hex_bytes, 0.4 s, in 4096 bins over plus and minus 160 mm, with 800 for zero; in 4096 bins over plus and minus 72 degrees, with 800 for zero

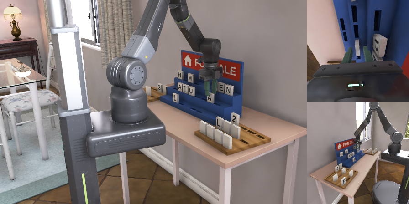R 258 488 1517, 0 100 1, 85 0 53, 34. Base. Camera 1391, -2 33 94, 100 5 0

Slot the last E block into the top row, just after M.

5837196FC8007FF81AB0C800800800
